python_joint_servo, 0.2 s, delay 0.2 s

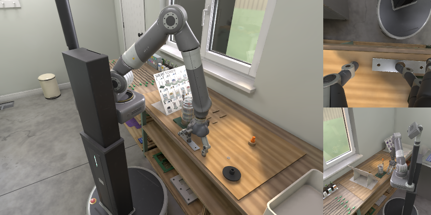R joints 62 38 -2 125 -1 20 -143, 245 -379 32, 0 0 -100, 33 94 0, 101, tips 0 -63 176, 30 124 157, 0 61 178, -30 124 157. Torso joints 804. Base. Camera -479 -742 780, 64 55 -53, 65 -76 0
arm.servo_j([1.089, 0.657, -0.032, 2.183, -0.018, 0.350, -2.502])
arm.gripper.move(0.101)
arm.move_thumb(0.000, -0.063, 0.176)
arm.move_index(0.030, 0.124, 0.157)
arm.move_middle(0.000, 0.061, 0.178)
arm.move_ring(-0.030, 0.124, 0.157)
torso.move(0.804)
base.move(0.000, 0.000, 0.000)

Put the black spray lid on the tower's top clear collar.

arm.servo_j([1.086, 0.632, -0.036, 2.189, -0.027, 0.369, -2.502])
arm.move_thumb(0.000, -0.061, 0.176)
arm.move_index(0.030, 0.125, 0.157)
arm.move_middle(0.000, 0.060, 0.178)
arm.move_ring(-0.030, 0.124, 0.156)
